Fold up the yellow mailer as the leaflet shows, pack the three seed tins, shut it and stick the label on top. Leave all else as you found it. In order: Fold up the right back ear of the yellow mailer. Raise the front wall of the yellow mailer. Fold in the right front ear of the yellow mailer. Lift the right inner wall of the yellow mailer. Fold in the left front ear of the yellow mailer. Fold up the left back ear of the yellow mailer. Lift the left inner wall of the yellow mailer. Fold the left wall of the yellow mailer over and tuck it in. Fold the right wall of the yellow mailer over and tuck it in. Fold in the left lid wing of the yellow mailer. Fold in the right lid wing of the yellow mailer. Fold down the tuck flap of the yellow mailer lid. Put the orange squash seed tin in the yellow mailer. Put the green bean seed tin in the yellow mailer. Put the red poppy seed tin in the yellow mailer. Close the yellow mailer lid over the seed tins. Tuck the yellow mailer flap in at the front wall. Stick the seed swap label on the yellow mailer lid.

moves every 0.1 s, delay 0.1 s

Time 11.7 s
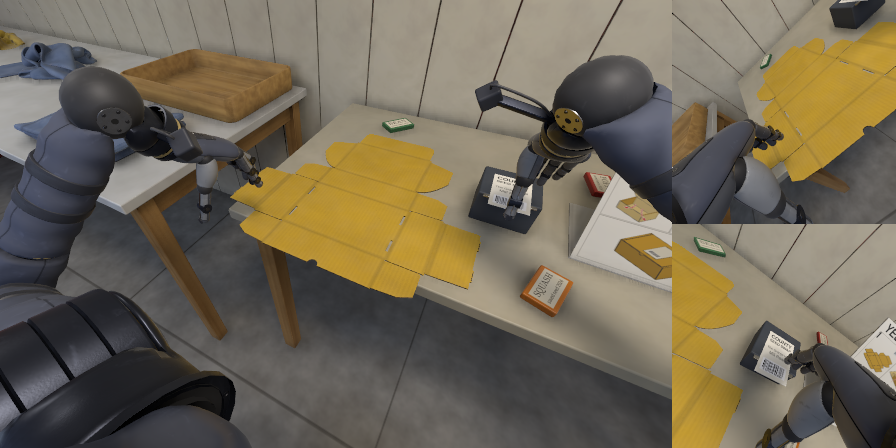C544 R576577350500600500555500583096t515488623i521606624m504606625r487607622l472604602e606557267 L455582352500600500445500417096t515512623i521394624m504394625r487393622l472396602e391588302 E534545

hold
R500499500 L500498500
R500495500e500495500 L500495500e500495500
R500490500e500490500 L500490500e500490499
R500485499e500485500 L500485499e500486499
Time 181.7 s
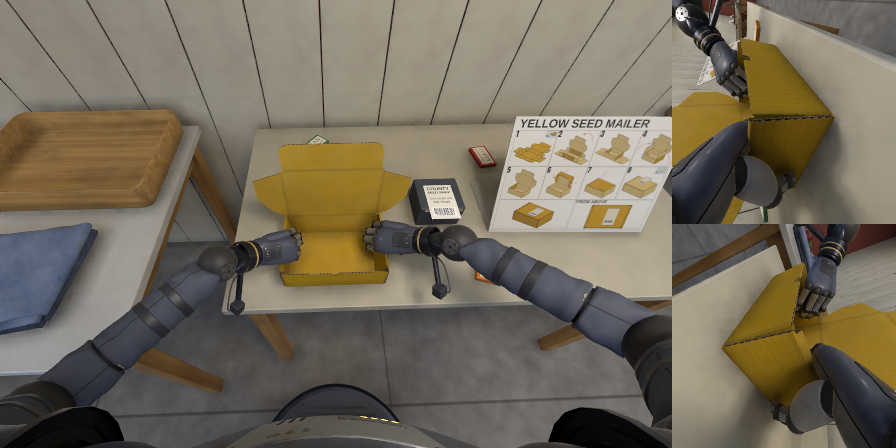C555 R529665352488584553401486500023t514531624i521570626m504568627r487568622l472567610e610603274 L469665350497573568400502494003t515462622i521444623m500444627r487443622l473442609e400618254 E500555

Rt500505500i500501500r500501500l500500499 Lt509464479m505518490l499501500
Rm500498499
Rt500505500
Rt500505500 Lm499517491l500502500
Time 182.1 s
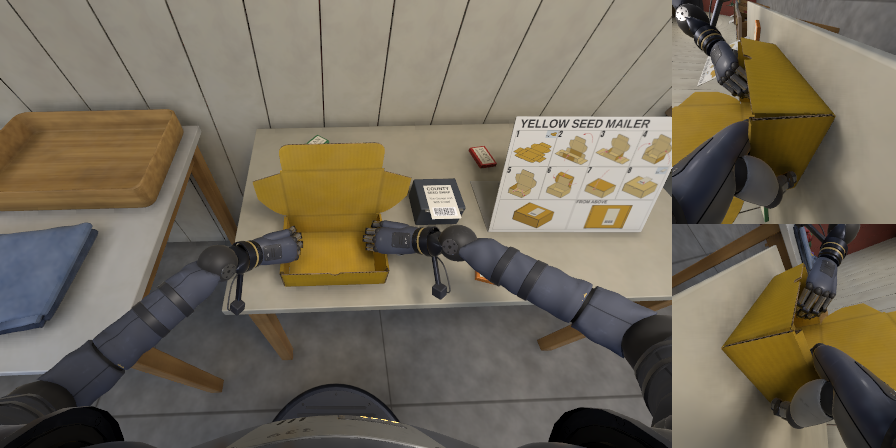C555 R529665352488584553401486500019t515535625i521571626m504568626r487569622l472567609e610603274 L469665350497573569400502494003t517462622i521444623m507444627r487443622l472442609e400618254 E500555

Rt501509497i500494499m501494498r500498499
Rt503524489i500485496m501489496r501495499
Rt505536479i500479493m501485494r501493498l500498500 Ll501503499
Rt506537477i499481493m500485494r501493498l500497500
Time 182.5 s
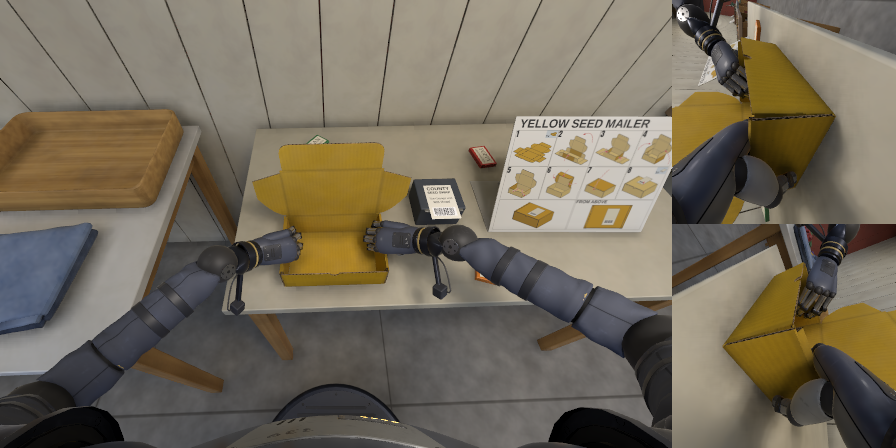C555 R529665352488584553401486500013t515539624i521567625m504567626r487568622l472568609e610603274 L469665350497572569400502494003t517462622i521444623m509444627r487443622l472442609e400618254 E500555

R499499500500500500500t506536478r500493498l500496500
Ri499485495l500495500
Rt506534479i500486495
Rl500495499
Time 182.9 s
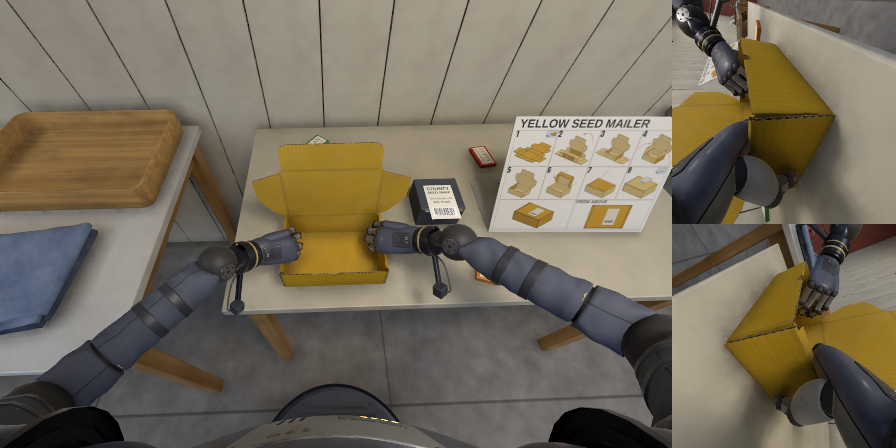C555 R530665352489584553401488500006t514542623i520562624m503563625r487565621l472566609e610603275 L469665350497572569400502494003t517462622i521444623m509444627r487443622l473443609e400618254 E500555

Rl500495499 Lm496518491r501505498l502502499
R498499500
R497498499
R497497498 Lm502516492l502501500
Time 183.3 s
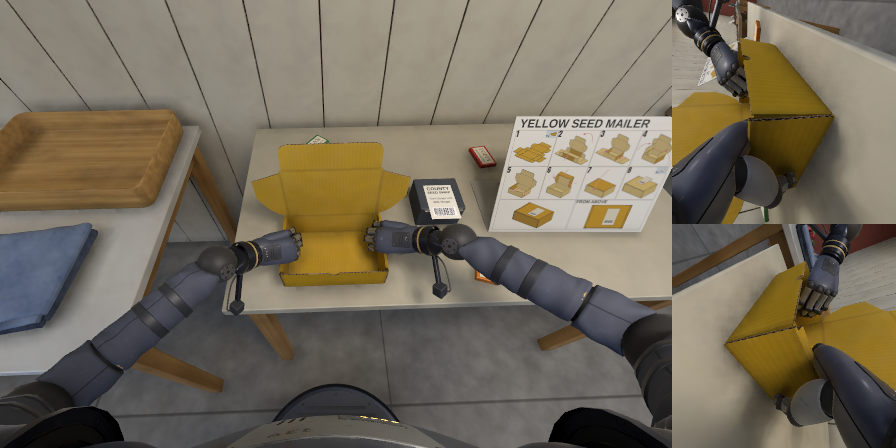C555 R529665352489584553401488500006t514542623i521562624m503563625r487565621l472566609e610603275 L468665350497573569400502494003t516462622i521444623m502444627r488443621l474443609e399618254 E500555

hold
R498498498
Lm498517491l500500499
R498499499
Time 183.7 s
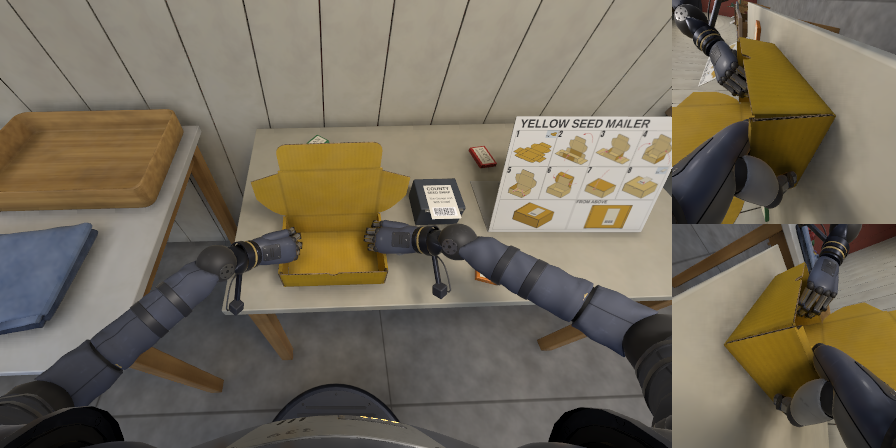C555 R529665352490584553401488500006t514542623i521561624m503563625r487565621l472566609e611603275 L468665350498572569400502494003t517462622i521444623m508444627r488443621l475443609e399618254 E500555

R498499499502500502500
R498501498512502502500
R498502496521503502500i499488495m501490496l501495499 Ll500499500
R497502496519502501500
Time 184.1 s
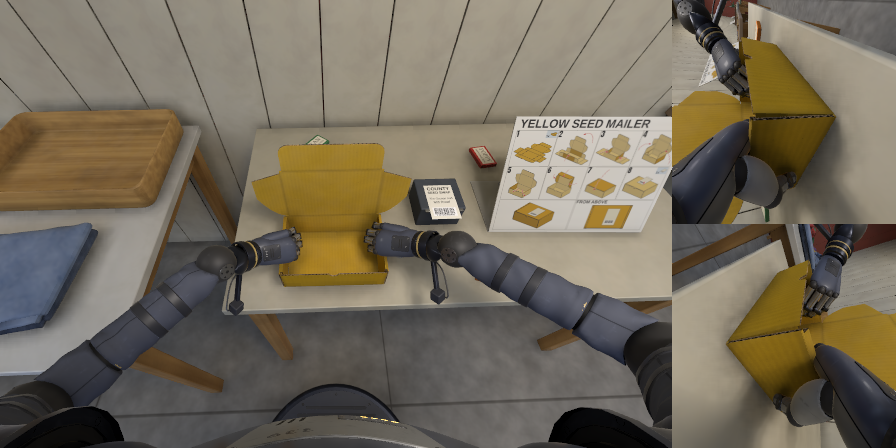C555 R529665352491579561401488501006t516541623i521561623m504562625r487564621l472566609e611604272 L468664350498572569400502494003t516462622i521444623m505444627r488443621l474442608e399617254 E500555

R498507496513500499500t504536478i499490496l500495499
R498513497509499500500t503536478i500491497m500493497 Lt508464478l498499501
R498518497507499500500t503537477i500488495m500491496l499498500
R498520496507499499500
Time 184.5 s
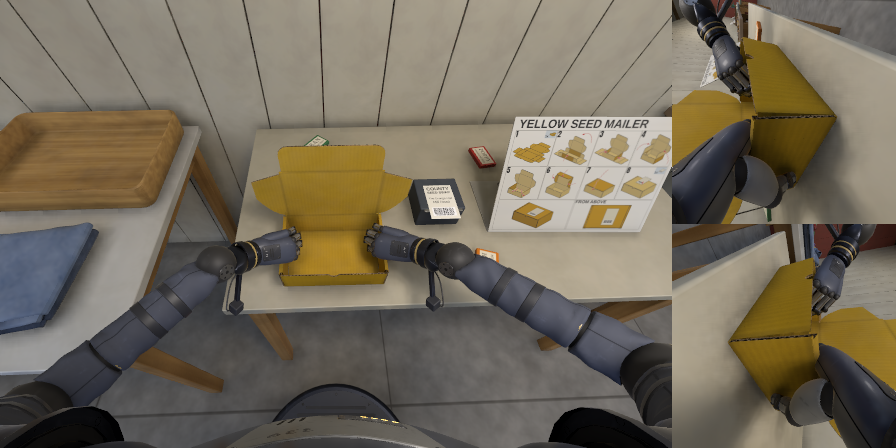C555 R529664353493573568401488502005t518540623i521559623m504561624r488563621l473565609e610609267 L468664350498572570400502494003t516462622i521444623m505444627r488443621l473440609e399618255 E500555

R497520496508498498500l500497500 Ll500502500
R497520496509498497500
R496517495509498496500
R496512495508498495500
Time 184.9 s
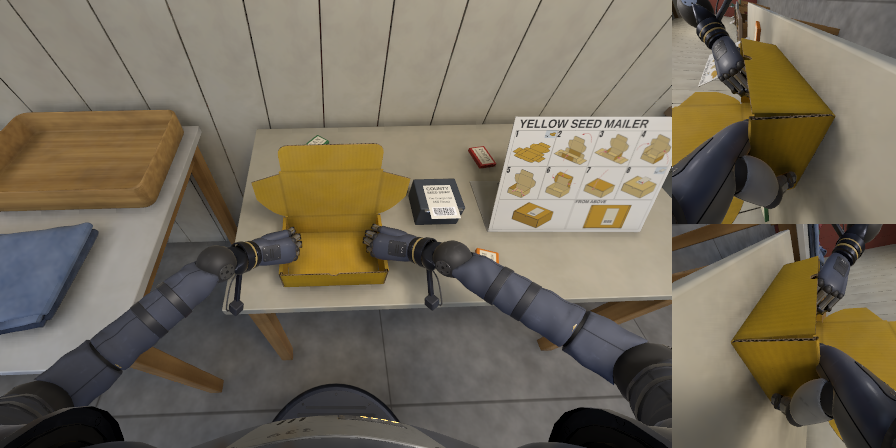C554 R529665353495574567400492502004t517541623i521559623m504561624r488563621l473564609e608610268 L468665350497573569400502494003t516462622i521444623m505444627r488443621l473442609e399618255 E500555

R496507496508498494500 Ll500502500
R497506496
R497506496507499499500
Ll501502499
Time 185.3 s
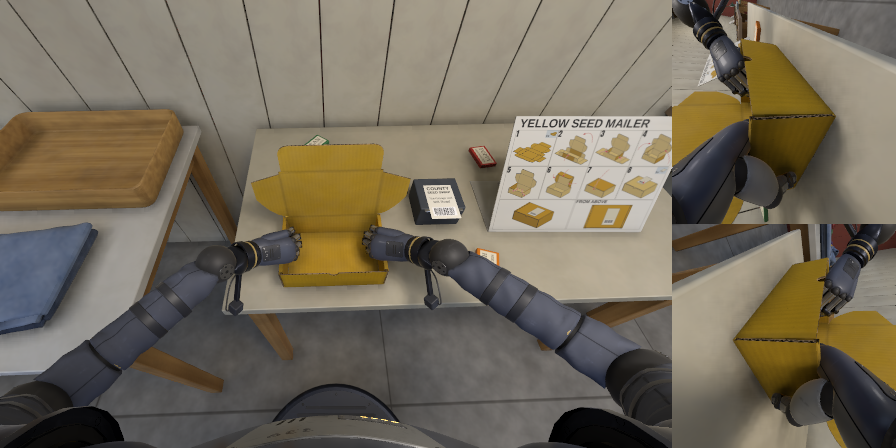C555 R529665352500573568400499501004t517541623i521559623m504561624r488562620l473563609e606612266 L468664350497573568400502494003t516462622i521444623m505444627r488443621l472442609e399617255 E500555

Ri499487495
Lt506471486i499510496m500513494r500503499
Lt502490496i500503498m500504498r500501500l500501500
R497508497505499499500 Lt500501500i500499500m500499500r500499500l500499500
R497509497504499498500 L501502502t500502500i500498500m500498500r500498500l500497500
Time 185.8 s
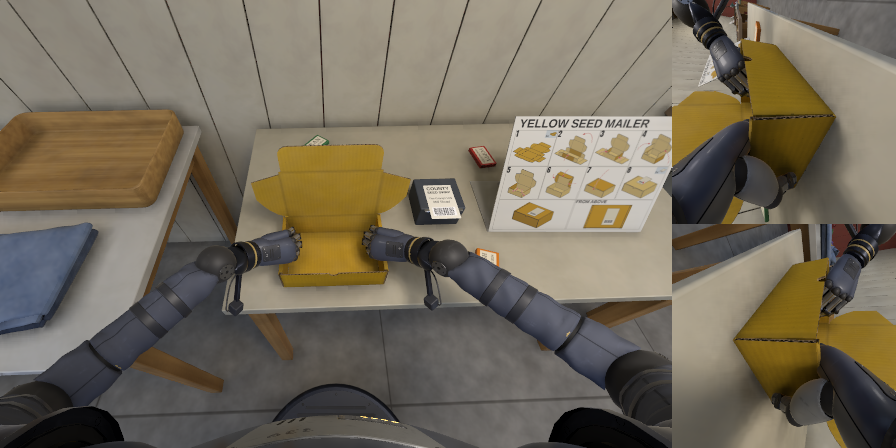C555 R529665352500573568400499501004t517541623i521559623m504561624r488562620l473563609e606612265 L468664350497573569400502494004t516463622i520444623m505444627r488443621l473442609e399617255 E500555

R497509497504500498500 Lt500502500i500497501m500497500r500496500l500496500
R497510498504500498500 L500501501500500500500t500503500i500496501m500496500r500495500l500495500
R498510498504500498500 L500500500t500512501i500486502m500487499r500490500l499487500
R499510498503500498500 Lt499523501i500477502m500482499r500484500l499484501
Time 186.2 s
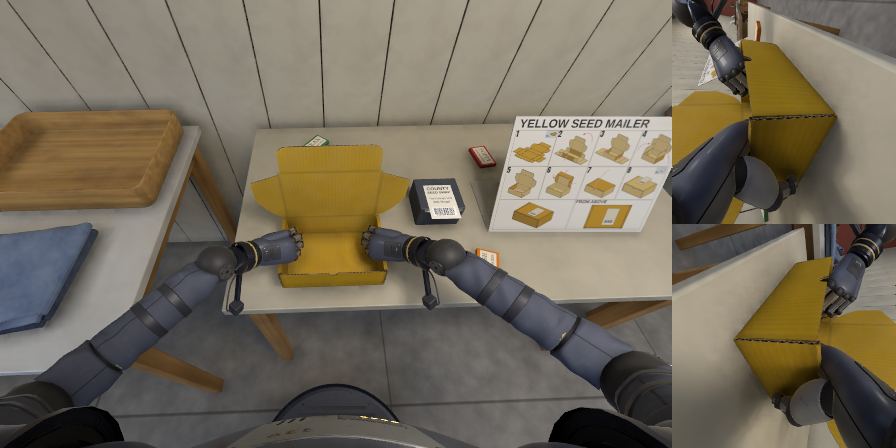C555 R528665352502574568400501501004t517542623i521560623m504561624r488562620l473562609e605613265 L468665350497573569400502494014t516468623i521440624m505439627r488438621l473437609e399618255 E500555

R500511499 L500496501498500500500t499529501i500472501m499479499r500480501l499475500
L499476499491499501500t499527500i500471500m499477499r500475501l498475497
L497454497483499501500t500523499i500476498m499473499r500476501l500477493
R501511499502500499500 L494448496476498499500t500516499m500477499r500481499l501486493
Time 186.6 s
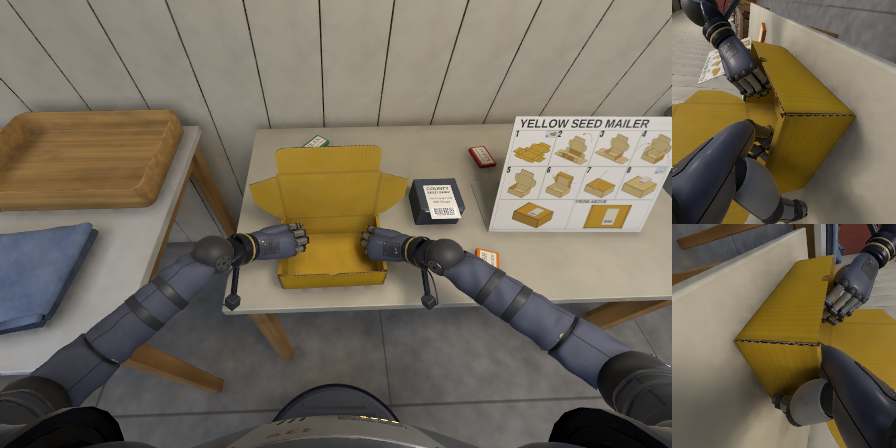C555 R528665353502574568400502501004t517542623i521560623m504561624r487562620l473562609e604614266 L468657349496579562400501493077t515500624i521404626m504412626r488411623l471407608e398617256 E500555

L487451496472496497500r500487499l501492496
L472462499476491493500
L456472504482485490500i500499500m500499500r500496499
L449478506485482489500l500498499
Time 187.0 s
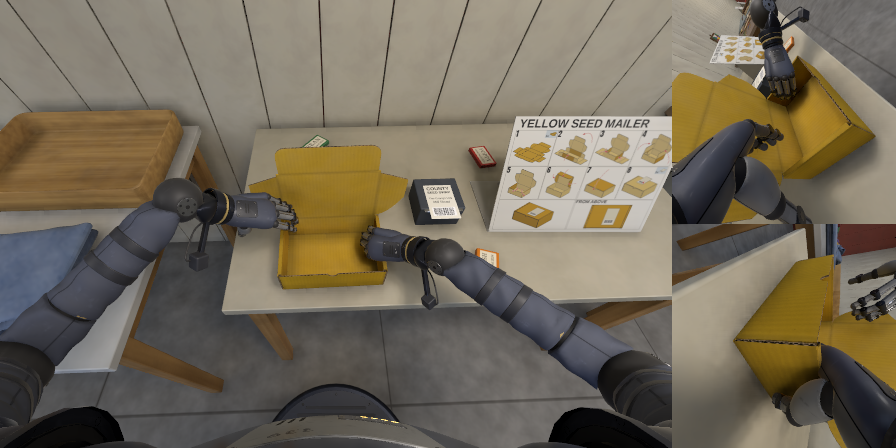C555 R528665352502574567400502501004t517542623i521560623m503561624r487562620l473562609e604613265 L459639346499595530402505482096t515512623i521395624m504393625r487394622l472397603e392608267 E500555

L448479506486481490500
L448480507486481490500
L453481507487482491500
L471489504492489494500
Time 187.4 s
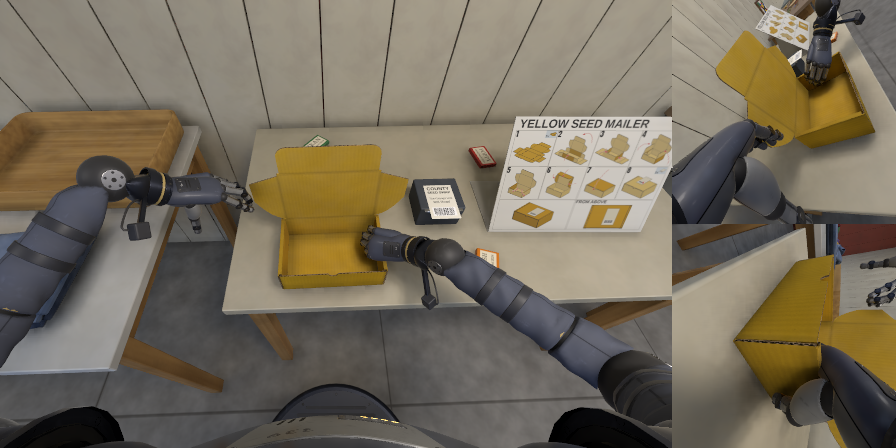C555 R528665352502574567400502501004t517542623i521560623m503561624r487562620l473562609e604613266 L436629348509599511413513453096t515512623i521394624m504393626r487393621l472396602e383600262 E500555

L491497502
hold
hold
hold
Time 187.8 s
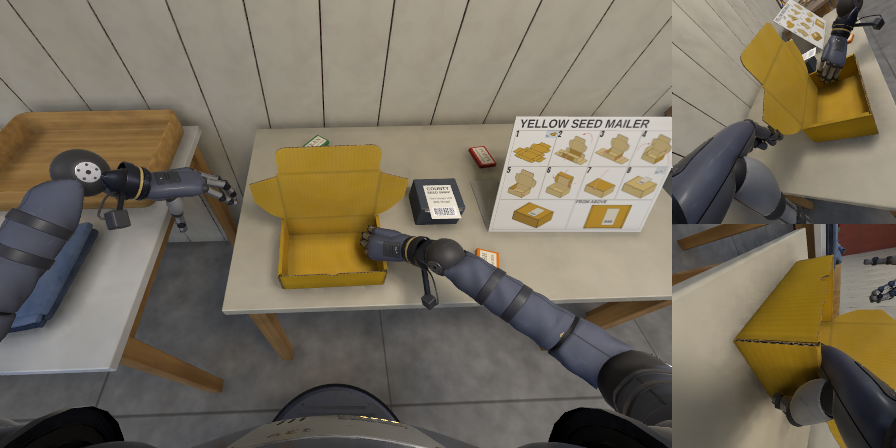C555 R528665352502574567400502501004t517542623i521560623m503561624r487562620l473562609e604613266 L432627348512599507417514447096t515512623i521394624m504393626r487393621l472395602e380597261 E500555

hold
hold
L499502502
hold
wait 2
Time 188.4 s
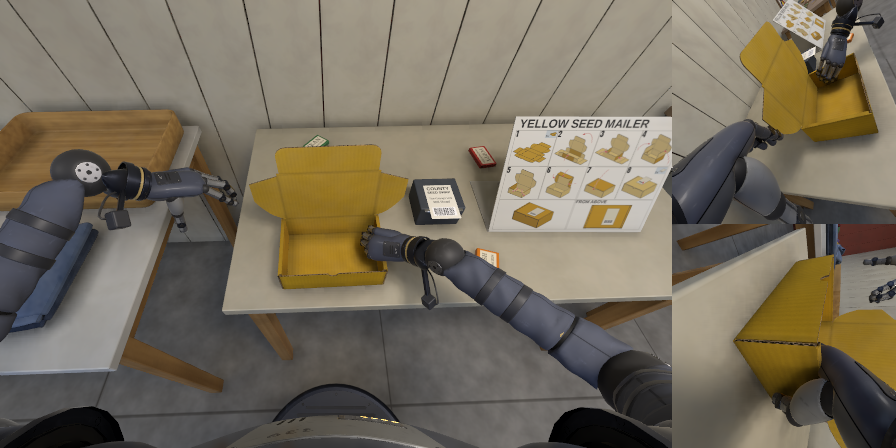C555 R528665352502574567400502501004t517542623i521560623m503561624r487562620l473562609e604613266 L431627348512599507416514447096t515512623i521394624m504393626r487393621l472395602e380598261 E500555

L500501515
L500501528500499500500
L499502533
L501503531500498501500
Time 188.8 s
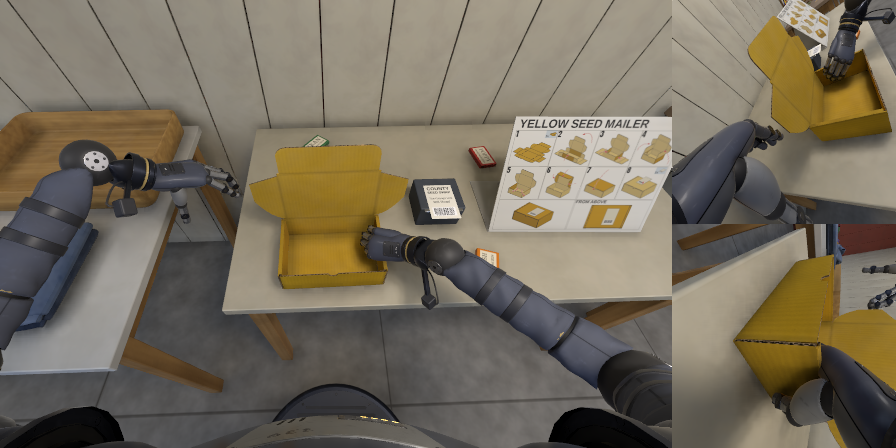C555 R528665352502574567400502501004t517542623i521560623m504561624r487562620l473562609e604613266 L431628356512599507417514446096t515512623i521394624m504393626r487393621l472395602e383598266 E500555

L514508520
L525512506
L524511490500500499500
L518507478
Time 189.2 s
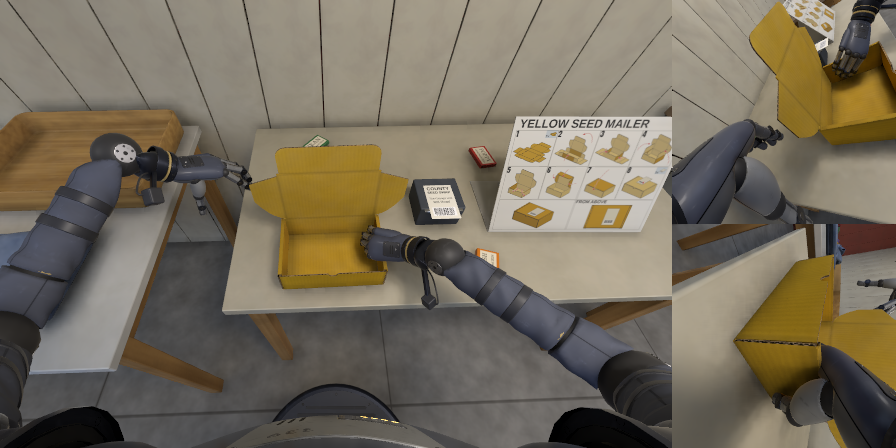C555 R528665352502574567400502501004t517542623i521560623m503561624r487562620l473562609e604613265 L438631361512599507417514445096t515512623i521394624m504393626r487393621l472395602e389601274 E500555

L510506471502500498500
L507506469503500496500
L511507470502500496500i501499500
L517507474502501496500
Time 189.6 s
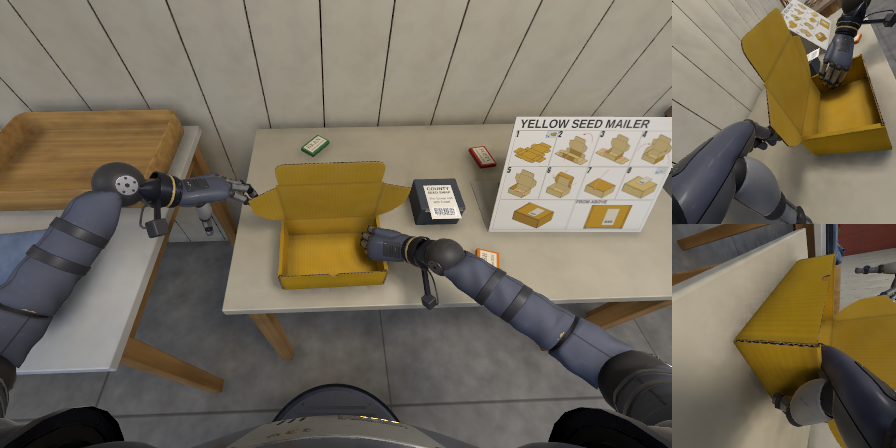C555 R528665352502574568400502501004t517542623i521560623m503561624r487562620l473562609e605613266 L443633349516598511419519445096t515512623i520395624m504393626r487393621l472395602e386603263 E500555

L524507481503501495500i502499500
L528505488503500495500
L529503496502501495500i503497499
L527501503502501496500
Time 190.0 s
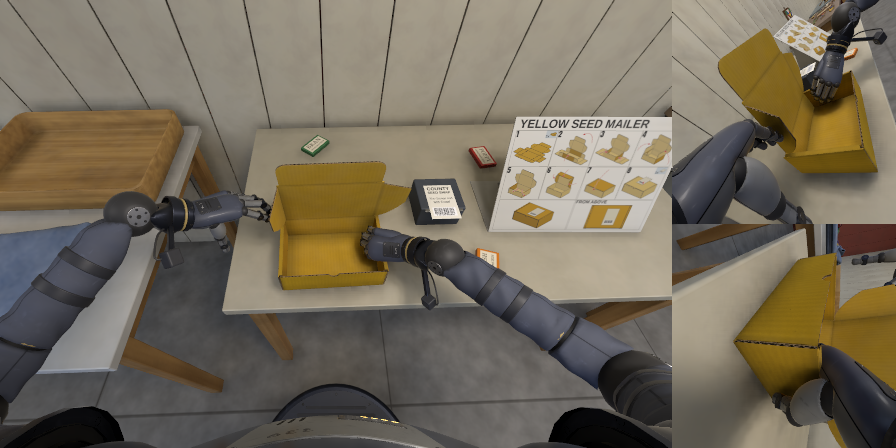C555 R528665352502573568400502501004t517542623i521560623m503561624r487562620l473562609e605613266 L454635341523596515420527446096t515513623i519396625m504393626r487393621l472395602e386606254 E500555

L517500505i504496499
L506500503501500499500
Li502496499
L498501501
